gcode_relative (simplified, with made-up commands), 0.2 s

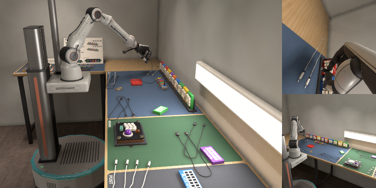R 705 420 121, 56 -17 -81, 40 91 9, 0, tips 23 51 156, 26 76 156, 9 63 91, -14 61 81, -31 59 74. Base. Camera 351 -1863 659, 12 93 -35, 99 -12 1

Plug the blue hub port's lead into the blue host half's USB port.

G91 G1 X22.2 Y-3.8 Z9.5 A-3.5 B-6.3 C-1.1 S0.3
M100 (thumb) 0.0 1.1 -1.0
M100 (index) 0.0 -1.0 -1.0
